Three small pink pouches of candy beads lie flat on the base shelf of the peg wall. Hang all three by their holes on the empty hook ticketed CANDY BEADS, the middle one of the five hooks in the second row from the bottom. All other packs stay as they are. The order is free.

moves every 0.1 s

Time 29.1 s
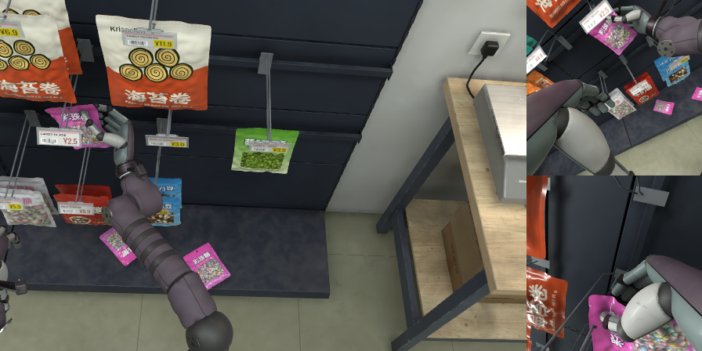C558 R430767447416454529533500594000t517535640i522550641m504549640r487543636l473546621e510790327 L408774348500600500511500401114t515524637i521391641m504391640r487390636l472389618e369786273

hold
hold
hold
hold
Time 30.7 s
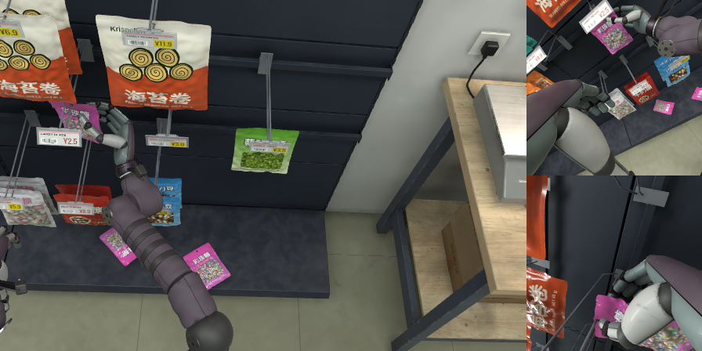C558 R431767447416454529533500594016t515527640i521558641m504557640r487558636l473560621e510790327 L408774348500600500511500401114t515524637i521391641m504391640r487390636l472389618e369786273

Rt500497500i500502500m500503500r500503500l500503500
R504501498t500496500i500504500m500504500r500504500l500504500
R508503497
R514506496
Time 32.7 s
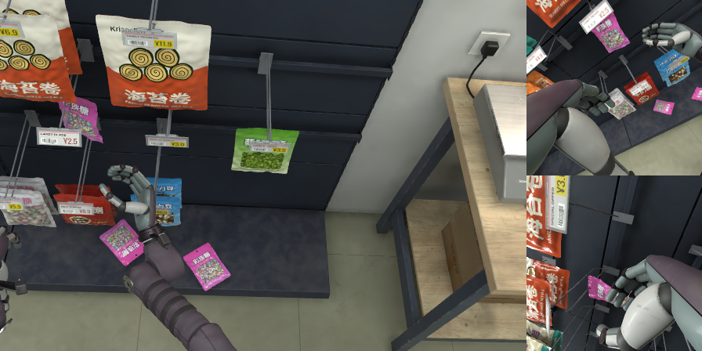C558 R446786414416454529533500594036t514517640i521568641m504567640r487568636l473571621e525783300 L408774348500600500511500401114t515524637i521391641m504391640r487390636l472389618e369786273

hold
hold
R499507496499502497500
R498517493498504492500
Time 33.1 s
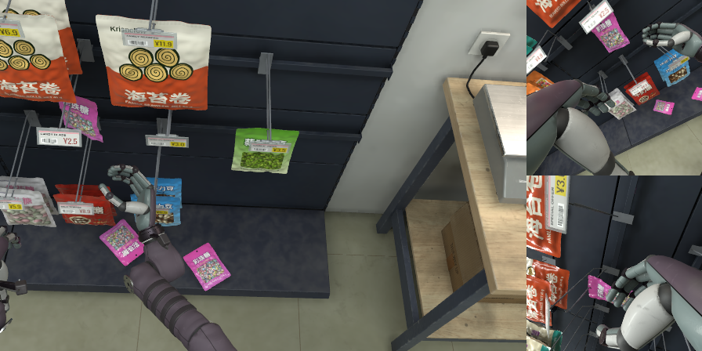C558 R446787414416454530533500594036t514517640i521568641m504567640r487568636l473571621e525783300 L408774348500600500511500401114t515524637i521391641m504391640r487390636l472389618e369786273

R496531489496506485500
R496541487494508480500
R496548485493508477500
R497550485493508475500
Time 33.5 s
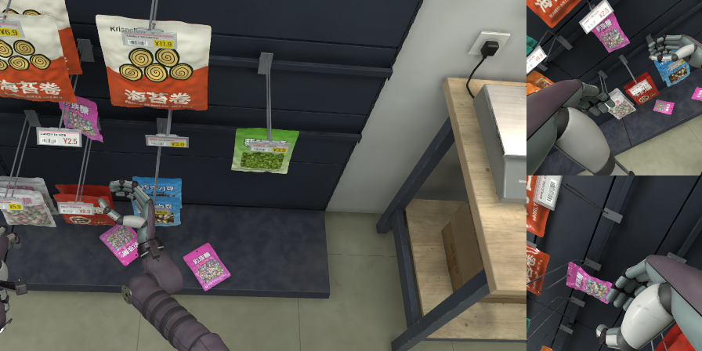C558 R445802410412476540542498591036t515517640i521568641m504567640r487568636l473571621e526783295 L408774348500600500511500401114t515524637i521391641m504391640r487390636l472389618e369786273

R498551487493506475500
R499551488493505476500
R500551490493504477500
R500551491494503477500
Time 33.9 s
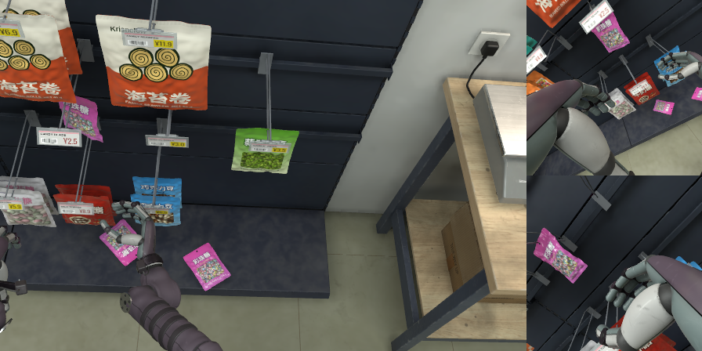C558 R444822406412506547547492588036t515517640i521568641m504567640r487568636l473571621e527783292 L408774348500600500511500401114t515524637i521391641m504391640r487390636l472389618e369786273

R501551493493502477500
R502551495493501477500
R503551496493500477500
R504552497493500477500
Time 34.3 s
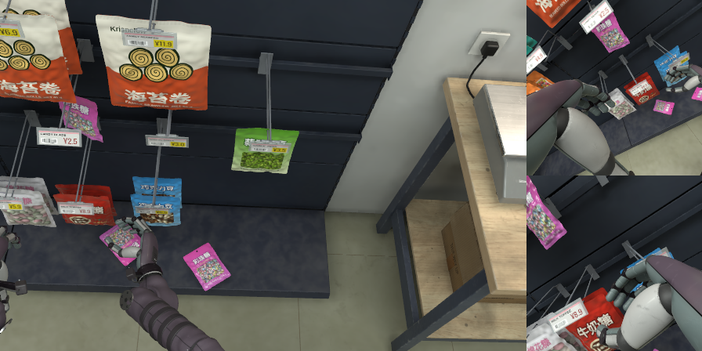C558 R445842404419534547545486588036t515517640i521568641m504567640r487568636l473571621e526783295 L408774348500600500511500401114t515524637i521391641m504391640r487390636l472389618e369786273

R505553499492499478500
R505553500492498478500
R507554502491497478500
R508556503491496478500
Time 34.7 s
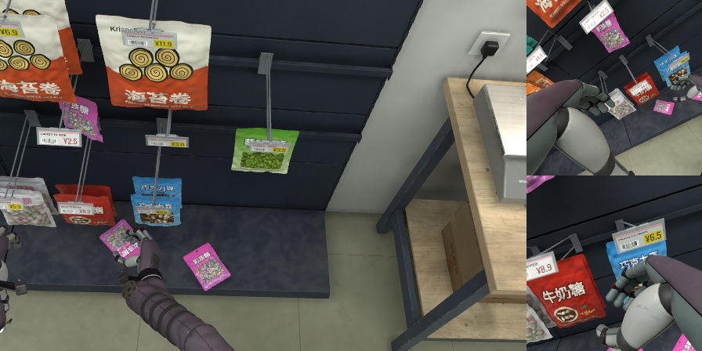C558 R448863404431559541540483590036t515517640i521568641m504567640r487568636l473571621e524784303 L408774348500600500511500401114t515524637i521391641m504391640r487390636l472389618e369786273

R510559506490494478500
R512562507490493477500
R514563510490492477500
R516564512491490478500
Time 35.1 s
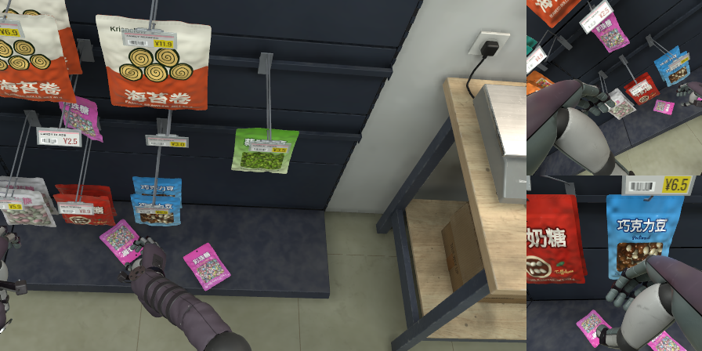C558 R452884406446578530529485594036t515517640i521568641m504567640r487568636l473571621e520787316 L408774348500600500511500401114t515524637i521391641m504391640r487390636l472389618e369786273

R519564515491489480500
R521563517492488481500
R524562519493486483500
R526561522494485485500
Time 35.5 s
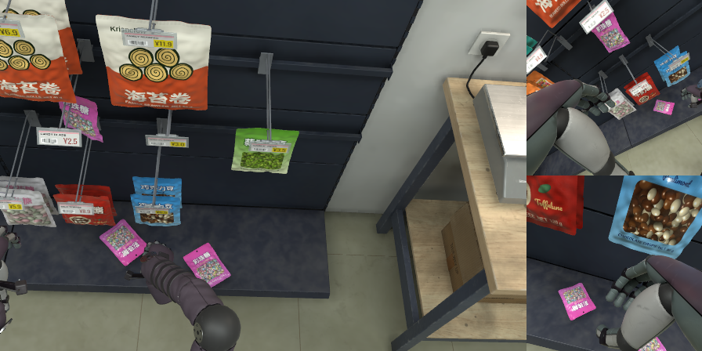C558 R460911411466593512510491599036t515517640i521568641m504567640r487568636l473571621e514794332 L408774348500600500511500401114t515524637i521391641m504391640r487390636l472389618e369786273

R530559524495484487500
R531557526496484489500
R534555526496483491500
R536555527497482492500
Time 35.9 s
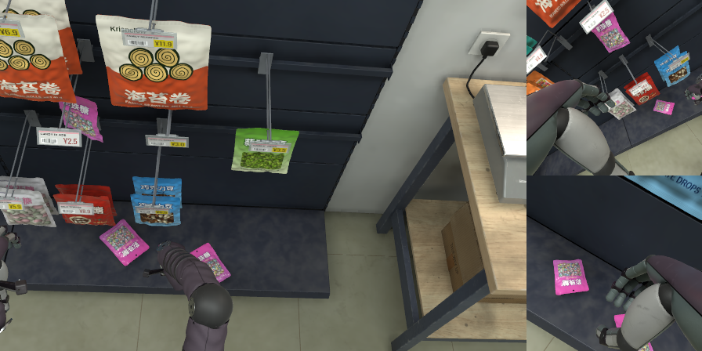C558 R472932420479598500488497599036t515517640i521568641m504567640r487568636l473571621e510806348 L408774348500600500511500401114t515524637i521391641m504391640r487390636l472389618e369786273

R538554526498482492500
R538553526500482493500
R539552525502481494500
R541552524503481494500
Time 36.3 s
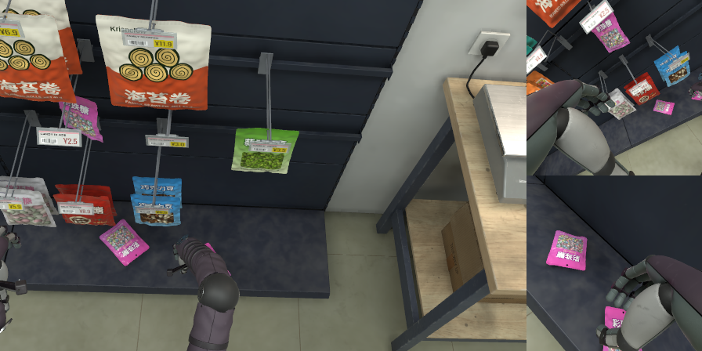C558 R486952429489599494465502594036t515517640i521568641m504567640r487568636l473571621e516823360 L408774348500600500511500401114t515524637i521391641m504391640r487390636l472389618e369786273

R542552522504482494500
R541550520505483494500
R535542516505486495500
R527532512505489497500e520538505
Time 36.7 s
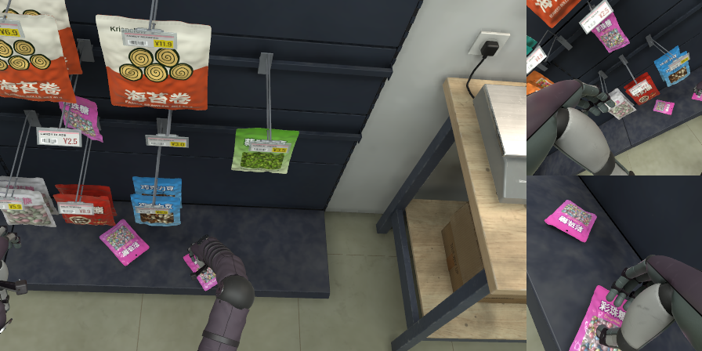C558 R501971437498600497445501584036t515517640i521568641m504567640r487568636l473571621e527842366 L408774348500600500511500401114t515524637i521391641m504391640r487390636l472389618e369786273

R515518507e512523502
R507507503502497499500
R501500501
hold
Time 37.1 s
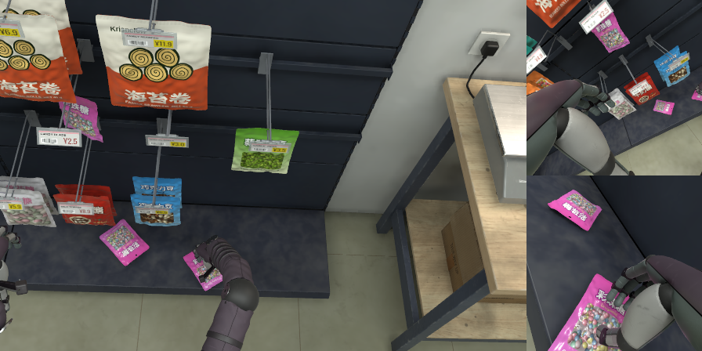C558 R505976439500600500440500580036t515517640i521568641m504567640r487568636l473571621e530848366 L408774348500600500511500401114t515524637i521391641m504391640r487390636l472389618e370786273

hold
R502510499500501500500
R504520498
R504522498500501500500
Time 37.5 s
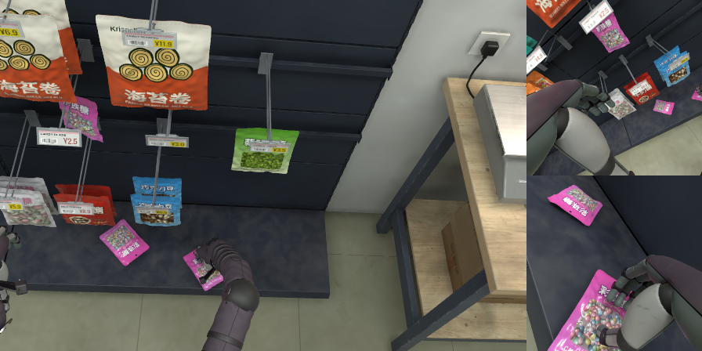C558 R506980438500600500441500581036t515517640i521568641m504567640r487568636l473571621e530850367 L408774348500600500511500401114t515524637i521391641m504391640r487390636l472389618e370786273

R501516500
R500511500
R500510500501501500500
R502507500501506500500
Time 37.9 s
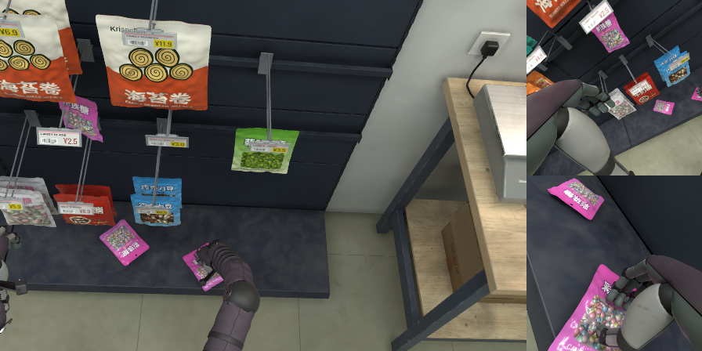C558 R506984439500600500442500581035t515517640i521567640m504567640r487568636l473571621e531855367 L408774348500600500511500401114t515524637i521391641m504391640r487390636l472389618e370786273

R503504500500512500500t501499500
R505503500500520500500
R506503500500526500500m500501501
R508502500500531500500
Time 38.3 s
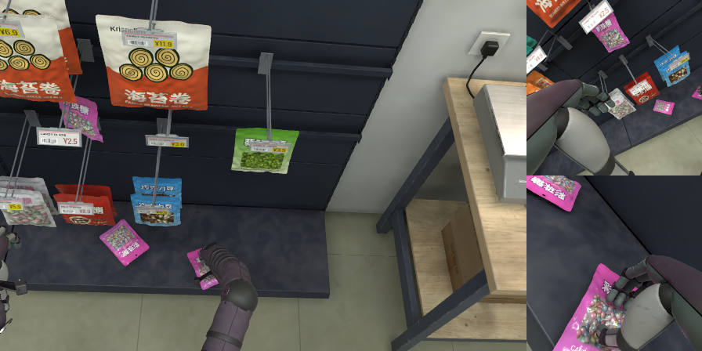C558 R508984439500600500464499593035t515517639i521567640m504567640r487568636l473571621e530854368 L408774348500600500511500401114t515524637i521391641m504391640r487390636l472389618e370786273

R508502500500532500500
R509502499500532500500
R509502499500532500500t500498500e477497506
R510502499500533500500e475498506
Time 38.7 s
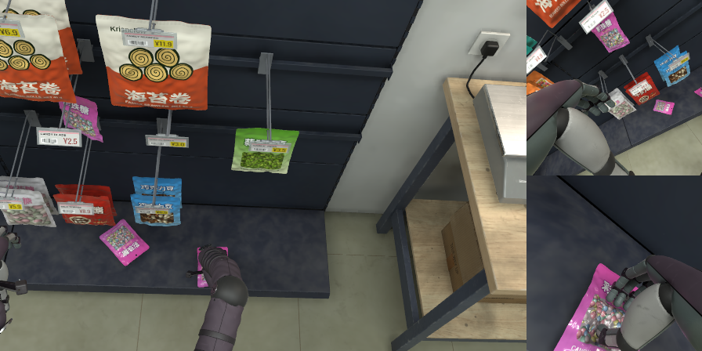C558 R511985439499600501503499600035t515517639i521567640m504567641r487568636l473571621e523851369 L408774348500600500511500401114t515524637i521391641m504391640r487390636l472389618e370786273

R510502499500533499500i500501501r501501499e475501506
R510502499499533499500t500498501e480504505
R511502498499532499500i500502501e488505503
R512502497500532500500m499502500r499500501e492507503
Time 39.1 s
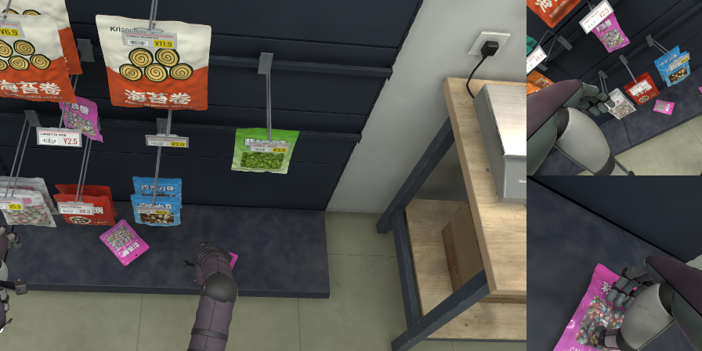C558 R514984440499600500542500591037t516515640i521567641m504567641r488569635l473571621e516851371 L408774348500600500511500401114t515524637i521391641m504391640r487390636l472389618e369786273

R512502497500532500500t499500500
R512502496500532500500t499501500i501502500
R513502496499532499500
R514502495499533499500t499502500m500501501
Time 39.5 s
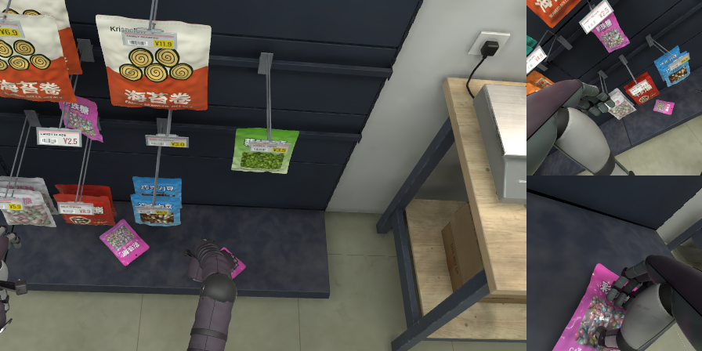C558 R518984439499600501574500567038t515515640i522568641m503568640r487568636l473571621e515854371 L408774348500600500511500401114t515524637i521391641m504391640r487390636l472389618e369786273

R514502495499533500500i500501500
R514502494500533500500
R514502493500532500500t500502500i499500500
R514502492500532499500
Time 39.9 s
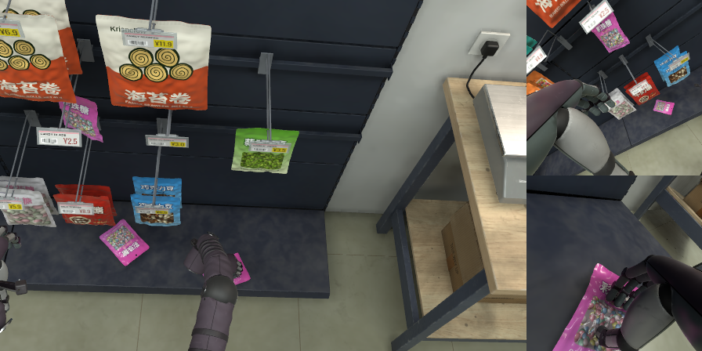C558 R523984437499600501594501533037t515516640i521568641m504567640r487568636l473571621e516859372 L408774348500600500511500401114t515524637i521391641m504391640r487390636l472389618e369786273

R515502491499532499500t500502500
R516502490499532500500t500502500
R516502490499532500500m501502501r500500499
R516502489500532500500
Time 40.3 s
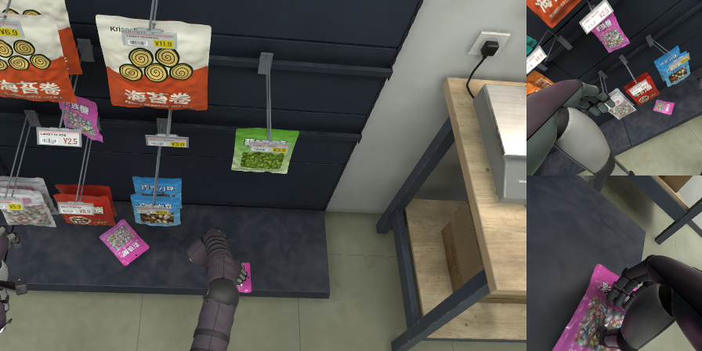C558 R528984435499600501600501499036t515516640i521567641m504567641r487568636l473571621e518865372 L408774348500600500511500401114t515524637i521391641m504391640r487390636l472389618e369786273

R516502488500532500500
R514502489499527500500t500503500
R511502491499521500500t501500500i500502500m500505501r500503501l500502500
R506501494499512500500
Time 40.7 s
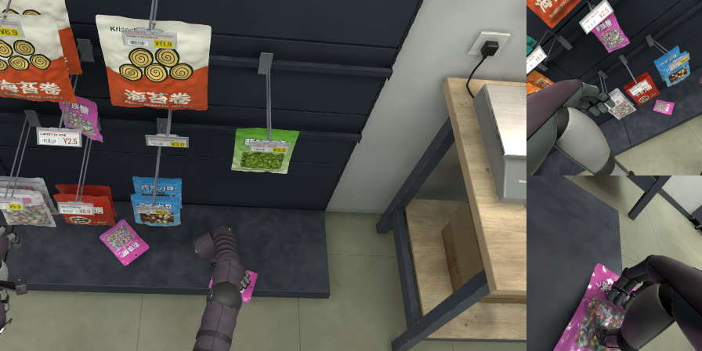C558 R533985431499600501593501463038t514515640i521569641m505569641r487569636l473572621e521870371 L408774348500600500511500401114t515524637i521391641m504391640r487390636l472389618e369786273

R504499496t501497500i500504500m499508501r501506501l500504500
R502494498t501497499m499507500r500504500
R501488499t501497499i500504500m499505500r500502500
R500480499i500502500m500501500l500501500
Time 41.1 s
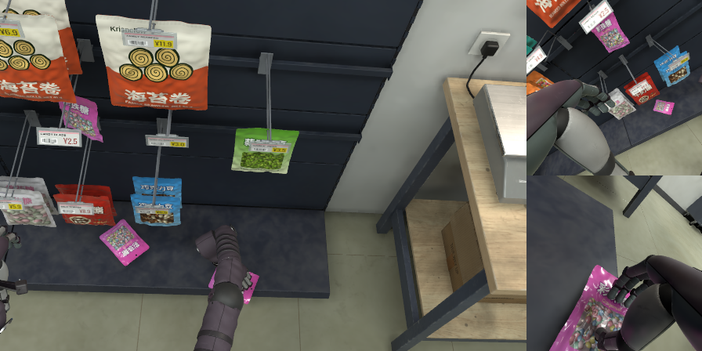C558 R533982430499600500592501461047t516512639i521573641m504576641r488574636l473575621e522870371 L408774348500600500511500401114t515524637i521391641m504391640r487390636l472389618e369786273

R499476500t500499501m500497500r500499500
R500482500i500499500
R500491500
hold
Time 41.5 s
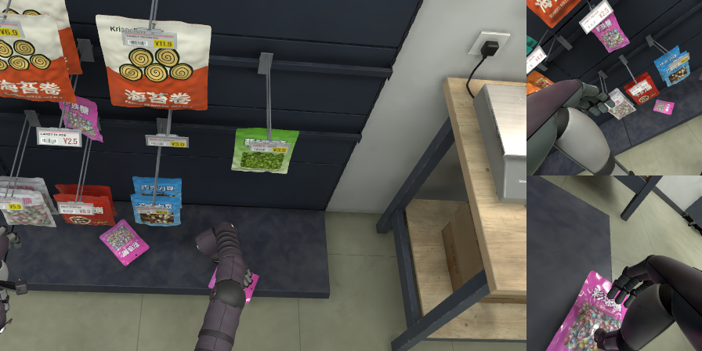C558 R533977430499600500592501461046t515511640i521572641m504573641r488573636l473576621e523864371 L408774348500600500511500401114t515524637i521391641m504391640r487390636l472389618e369786273

hold
R502494493505511501500t500503500i500497500m500496500r500497500l500497500
R504489485510522503500t500503499i500498499m500498499
R505488479514530505500t500502500i500498500m500498500e524470490
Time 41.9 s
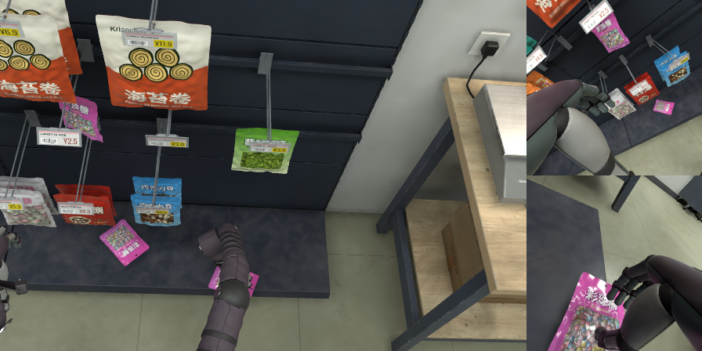C558 R534975428498600508584506447041t515514639i521570640m504570640r488570636l473573621e525861370 L408774348500600500511500401114t515524637i521391641m504391640r487390636l472389618e369786273

R504491478515532507500t500502500i500498500m500499500
R504495477515532508500t500499500i500501500m501500500
R505496477515532508500t499500500i500500501m500499500
R504498476515532507500i500501500
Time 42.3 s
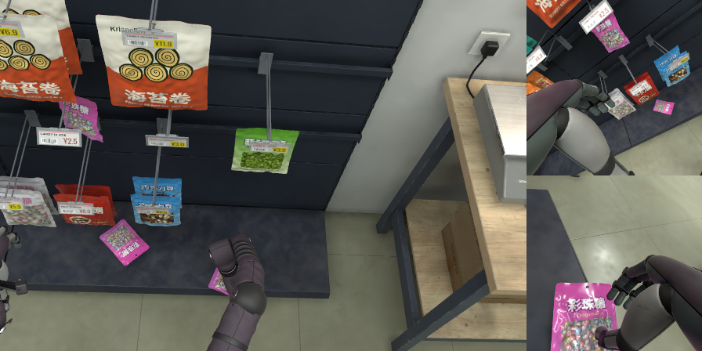C558 R536973421496596529556526421040t515514640i521570641m504570641r488570636l473573621e535851365 L408774348500600499511499401114t515524637i521391641m504391640r487390636l472389618e369786273

R504499475514532507500i500499500
R503501474513532507500
R504503473513532508500
R504505472512532508500
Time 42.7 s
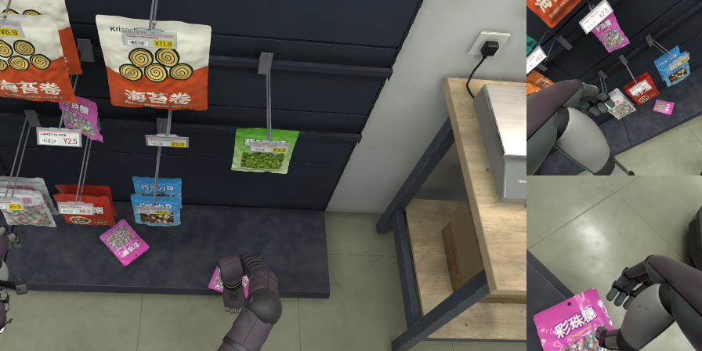C558 R537974412504589545518544412040t515514640i521569641m504569641r488570636l473573621e544844359 L408774348500600499511499401114t515524637i521391641m504391640r487390636l472389618e369786273

R504508472512532508500
R503512474514531507500
R502517477516529505500e507494493
R501522483519520502500e490497506
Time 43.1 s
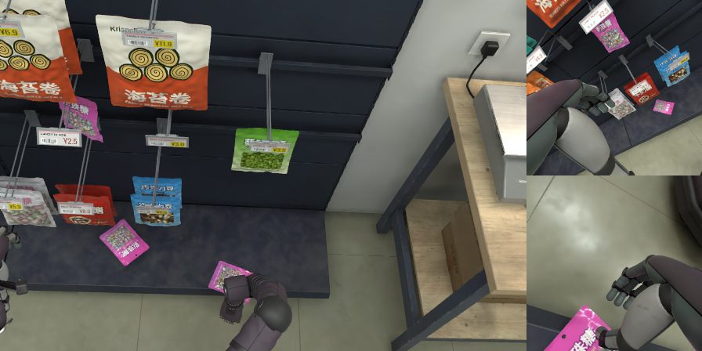C558 R539978404517580557482559422040t515514640i521569641m504569641r488570636l473573621e550841354 L408774348500600500511500401114t515524637i521391641m504391640r487390636l472389618e369786273

R500526489521512499500
R498526494519504497500
R498522496516500496500
R499515497512498496500
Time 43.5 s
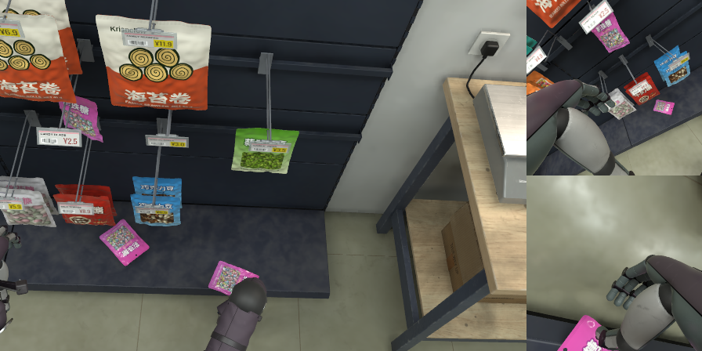C558 R539987402523565573480576438039t515514640i521569641m504569641r488570636l473573621e534842363 L408774348500600500511500401114t515524637i521391641m504391640r487390636l472389618e369786273

R500509500508498496500
R501503501505499497500
hold
hold
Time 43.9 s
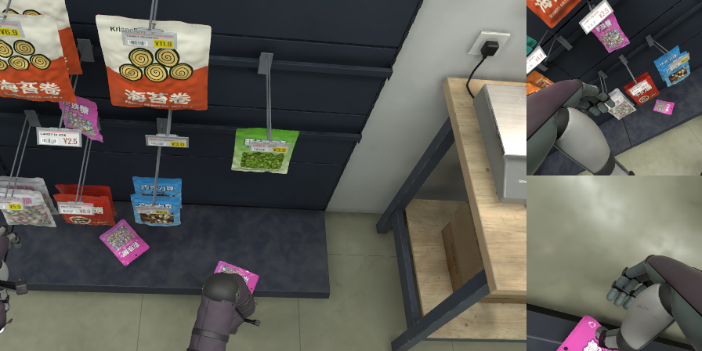C558 R539988403524560577483580443039t515514640i521569641m504569641r488570636l473573621e517845369 L408774348500600500511500401114t515524637i521391641m504391640r487390636l472389618e369786273

R500500500
hold
R500500501t500501500r500498500l500498500
R500500510504499499500t501505499i500498499m500498499
R500501521508499498500t500504500i500496500m500496500r500496500l500496500
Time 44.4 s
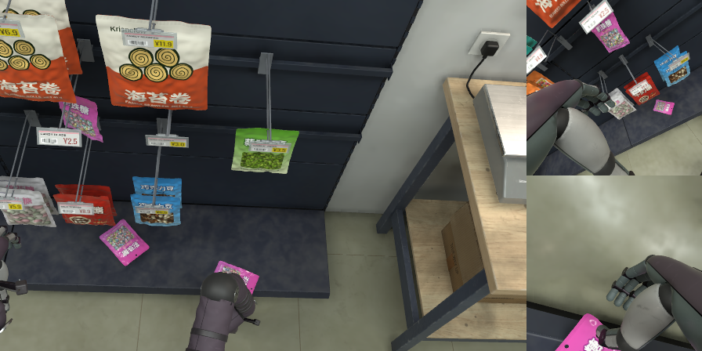C558 R539988405524558578484582445035t515517639i521568640m504568640r488568636l473571621e516846369 L408774348500600500511500401114t515524637i521391641m504391640r487390636l472389618e369786273

R502500529511499497500t500503500i500499500m500499500
R504499530511500497500t500503500i500497500m500496500r500496500l500496500
R505499525509500498500t501500500i501500500m500499500r500497500l500496500
R505499519t500504500i500498500m500499500r500496500l500496500
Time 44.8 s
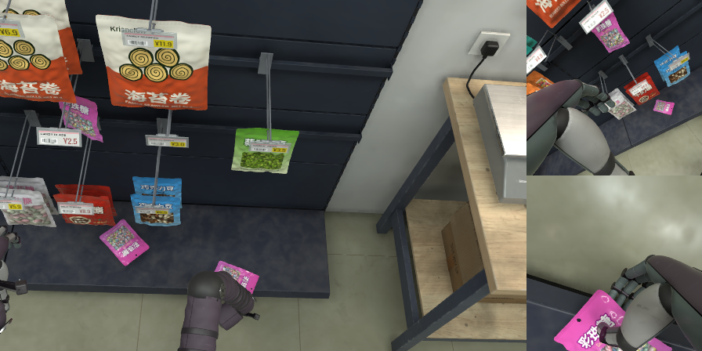C558 R541988415525547584486588455030t516520639i521565640m504565640r488563636l473566621e508851372 L408774348500600500511500401114t515524637i521391641m504391640r487390636l472389618e369786273

R503499510503500499500i500496500m500496500r500496500l500496500
Rt499504500
R500499500t500503500i500496500m500495500
Ri500499500m501500500
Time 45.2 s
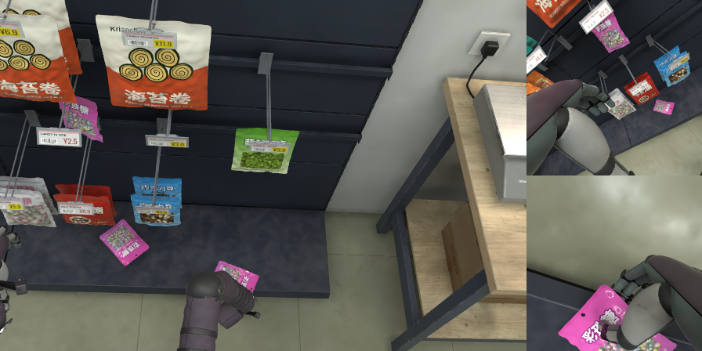C558 R541988417525545585487589456021t515524639i521561640m504560640r488560636l473562621e507852372 L408774348500600500511500401114t515524637i521391641m504391640r487390636l472389618e369786273

Rt500506499i500498500m500499500
Rt500506498i500497499m500499499r500495500l500496500
Rt500506499i500497499m500498499l500495500
Rt500504499i500497499m500498499
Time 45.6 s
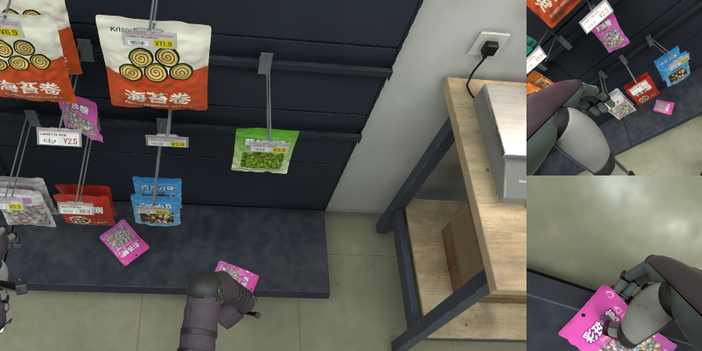C558 R541988417525546585487589456013t515530638i521558639m504559640r488556636l473559621e507852372 L408774348500600500511500401114t515524637i521391641m504391640r487390636l472389618e369786273

Rt500501500i500499500m500499500
Rt500498501i500500501r500498500l500499500
Rl500499500
Rm500499501l500499500
Rt500501500i500499500r500499500l500498500
Rt500502500i500498500m500498500r500499500
Rt500503499i500498499m500498499r500498500
Rt500501500i500499500m500498500l500499500
Rl500499500
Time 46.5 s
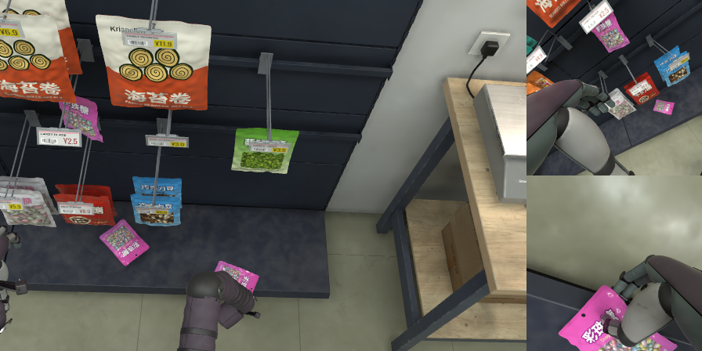C558 R541988417525546585487589456008t515532639i521555640m504555640r488552635l473554621e507852372 L408774348500600500511500401114t515524637i521391641m504391640r487390636l472389618e369786273

R500499500
Rt500501500i500499500m500499500r500499500l500499500
Rr500498500l500499500
Ri500499500l500499500
Rt500501500i500499500m500499500l500499500
Rl500499500
Rt500501500i500499500l500499500
Rt500501500m500499500r500499501l500499500
Rt500501500i500499500
Rt500501500r500499500l500499500
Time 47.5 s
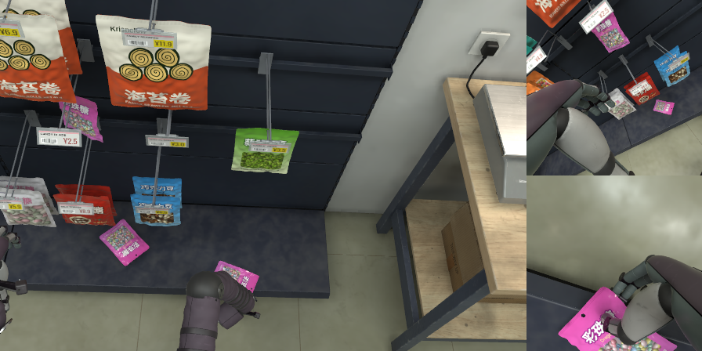C558 R541988417525546585487589456003t515534639i521553640m504553640r488549636l473552621e507852372 L408774348500600500511500401114t515524637i521391641m504391640r487390636l472389618e369786273

Rt500503500i500498500m500499500r500499500l500499500
Rt500503499l500499500
Rt500503499i500498499m500498499r500498500l500499500
Rt500504499i500498499l500498500
Rt500504499i500498499
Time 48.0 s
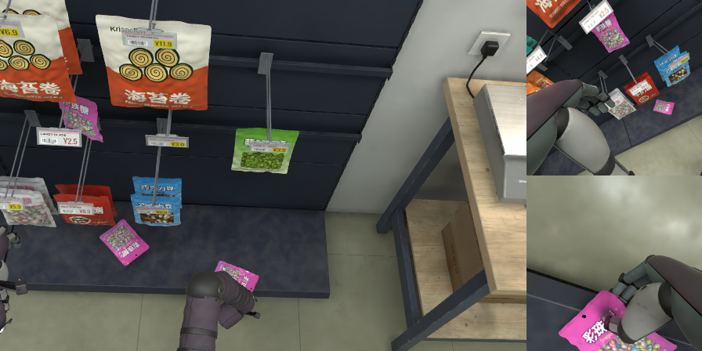C558 R541988417525546585487589456000t515536638i521551640m504551639r488548636l473550621e507852372 L408774348500600500511500401114t515524637i521391641m504391640r487390636l472389618e369786273

Rm500499500
hold
hold
Rt501504499i499497499m500499500
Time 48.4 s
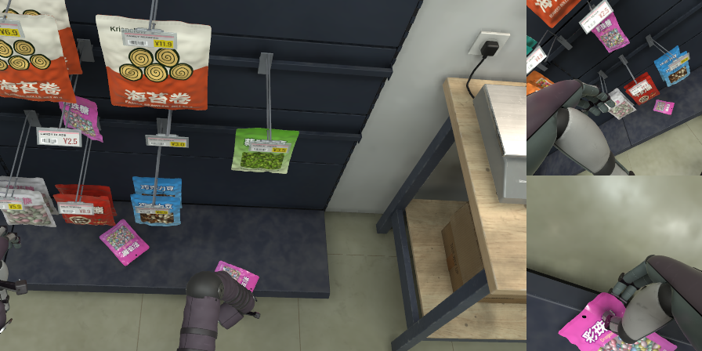C558 R541988417525546585487589456000t514537638i521551640m504550640r488548636l473549621e507852372 L408774348500600500511500401114t515524637i521391641m504391640r487390636l472389618e369786273

hold
hold
R500490500504500500500r500499500
R500479500507500500500
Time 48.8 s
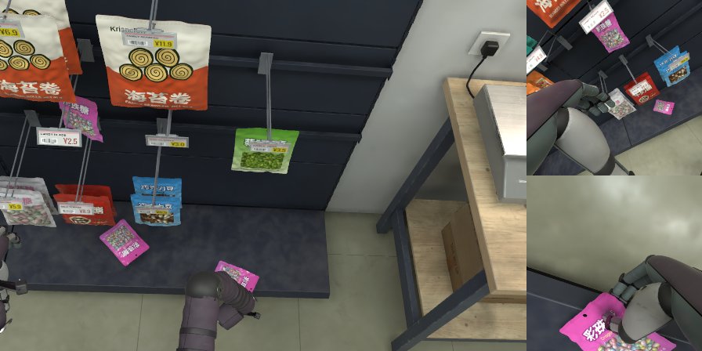C558 R541986417525543586487590459000t513537638i521551640m504550640r488547636l473549621e506852372 L408774348500600500511500401114t515524637i521391641m504391640r487390636l472389618e369786273

R501464500512499499500
R503453501513497497500t502502500i500498500
R507446509508491493500t502501500i500499500
R511445517500485488500t502502500i500498500r500499500l500499500
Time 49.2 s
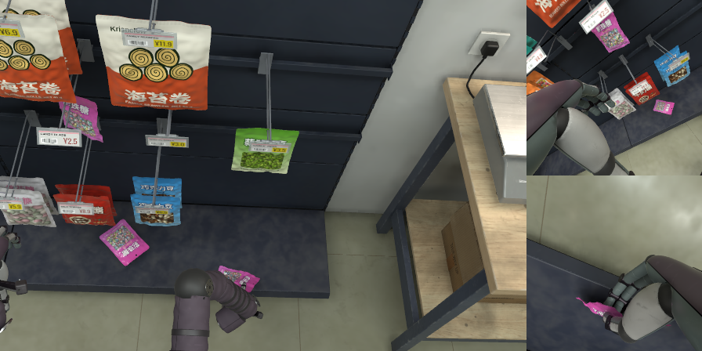C558 R542969419521532592494595469000t513537639i521551640m504550640r488547636l473549621e499843370 L408774348500600500511500401114t515524637i521391641m504391640r487390636l472389618e369786273

R513446522495481484500t502503499m500499500
R514446522493481482500t502504499i500497499
R513446522494481481500t502506499m500498500r500498500
R513446522495481481500i500496499e497466483
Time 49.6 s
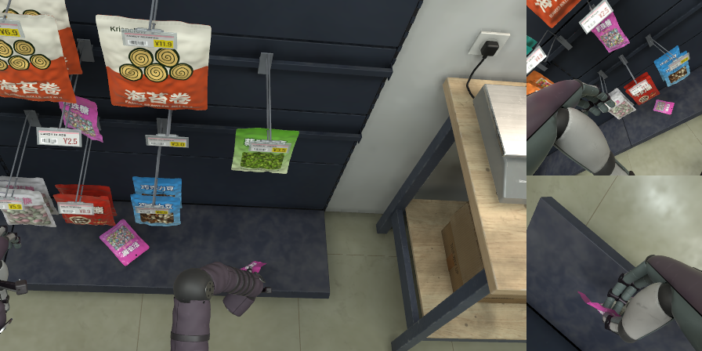C558 R546950427506536593523590463000t514536639i521550640m504550640r488546637l473548621e499828364 L408774348500600499511499401114t515524637i521391641m504391640r487390636l472389618e369786273

R512447521496480481500l500499500
R512447520497481481500m500497499r500498499
R512448517498481481500t502507498i499495498l500498500
R511448517499481481500
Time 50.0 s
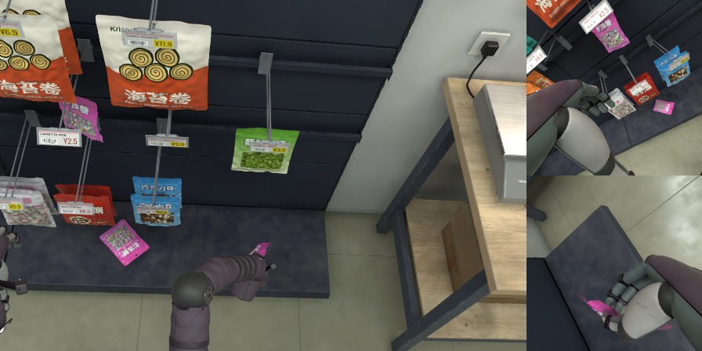C558 R550932434492541591552579469000t515536640i521550641m504548640r487545636l473547621e499817358 L408774348500600499511499401114t515524637i521391641m504391640r487390636l472389618e369786273

R511448516499480481500
R510448515499481481500r500499500
R509448515499481481500
R508448514499481481500e491483485
